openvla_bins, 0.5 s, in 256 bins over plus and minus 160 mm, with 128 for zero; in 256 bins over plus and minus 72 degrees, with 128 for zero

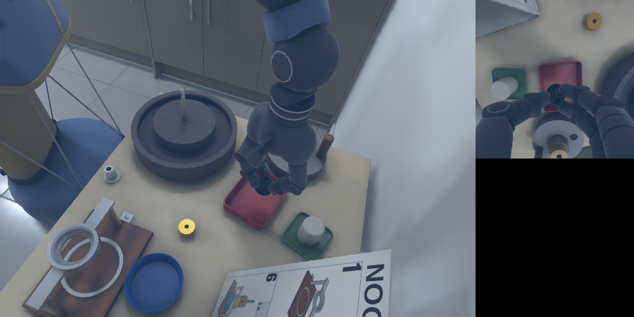R 55 40 564, -9 59 80, -76 -56 33, 11, tips 0 -18 176, 15 16 178, -15 16 178. Camera 577, 8 -60 -80

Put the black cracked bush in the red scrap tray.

123 158 169 128 126 126 0 128 128 128 128 128 128 128 128 128
